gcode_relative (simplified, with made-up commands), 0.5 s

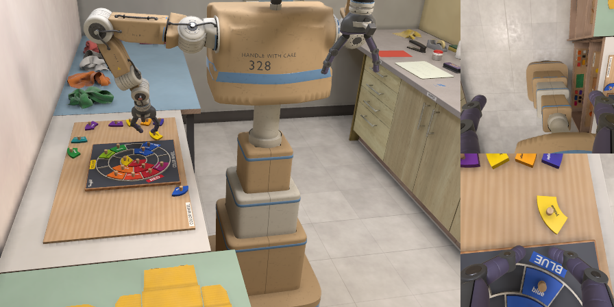R -174 -447 77, -43 6 -90, 13 99 0, 28, tips 0 -23 145, 0 22 147. L 395 109 508, 0 0 -100, 0 -100 0, 126, tips 0 75 146, 0 -74 147. Base. Camera 1491 -443 897, -85 18 -49, 19 98 3

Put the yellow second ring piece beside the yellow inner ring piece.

T1 G91 G1 X-57.3 Y26.8 Z-13.4 A0.3 B-0.5 C15.6 S27.8
T2 G91 G1 X-0.3 Y0.1 Z0.2
